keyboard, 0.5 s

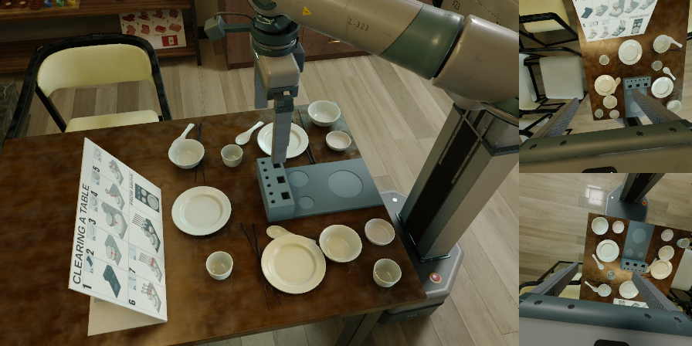R 114 530 1019, 0 100 -1, 21 -1 -98, 128. L 26 509 524, 0 100 -1, -21 1 98, 128. Base. Camera 1039, 1 77 64, 100 -2 0

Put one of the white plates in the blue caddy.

R> a1 s4 L> a1 f2 s4 B 30 12 3.0
